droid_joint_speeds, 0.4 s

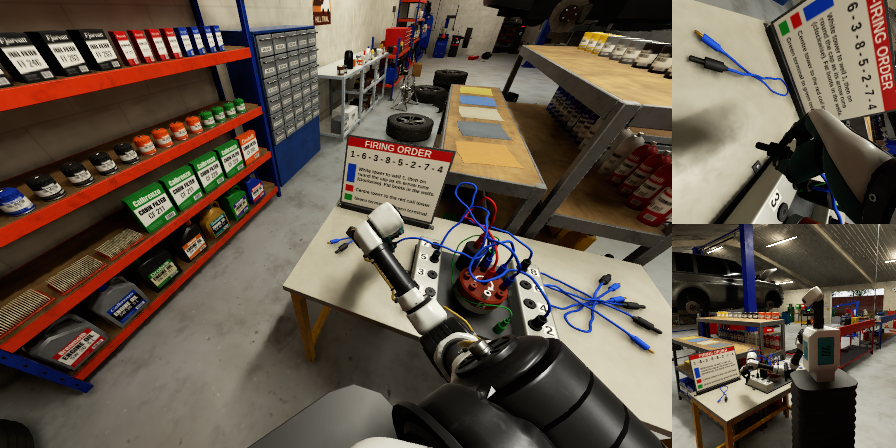R joints 12 27 99 -6 -91 23, 433 -475 137, -26 -26 -93, 84 -54 -8, 7, tips 15 31 123, 16 62 125, 7 45 63, -10 42 56, -22 42 51. Torso joints 435. Base. Head -30 42. Camera 65 -46 725, 64 -37 -67, -50 -87 0

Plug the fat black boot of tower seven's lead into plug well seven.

[0.31, 0.21, -0.39, -0.15, 0.03, -0.25, 1.00, 0.000, 0.000, 0.000, 0.000, 0.000, 0.000, 0.000, 0.000, 0.000, 0.000, 0.000, 0.000, 0.000, 0.000, 0.000, 0.000, 0.000, 0.000, 0.000, 0.00, 0.00]
